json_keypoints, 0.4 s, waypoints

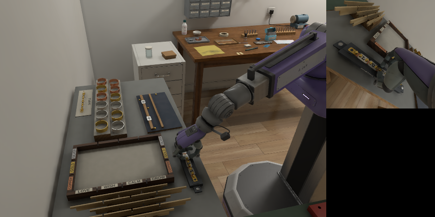R 639 220 12, 0 0 -100, 100 5 0, 0, tips 17 32 104, 18 63 105, 7 32 75, -8 28 68, -18 31 60. Base. Camera 808 822 652, -12 -82 -56, -99 15 -1
{"arm": {"points": [639.3, 220.5, 131.5, 629.0, 219.9, 11.5, 649.3, 220.9, 11.5], "thumb": [17.4, 32.2, 103.9], "index": [18.5, 62.9, 105.0], "middle": [6.9, 32.2, 75.2], "ring": [-8.3, 28.5, 67.5], "little": [-17.6, 30.6, 59.9]}, "base": [0.0, 0.0, 0.000]}

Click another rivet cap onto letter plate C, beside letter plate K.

{"arm": {"points": [639.0, 220.8, 135.8, 628.8, 219.9, 15.7, 650.5, 221.0, 15.8], "thumb": [17.5, 31.6, 104.2], "index": [17.9, 63.3, 104.4], "middle": [6.4, 34.5, 83.1], "ring": [-8.2, 30.9, 77.3], "little": [-17.7, 31.6, 68.0]}, "base": [-0.6, -0.5, 0.000]}
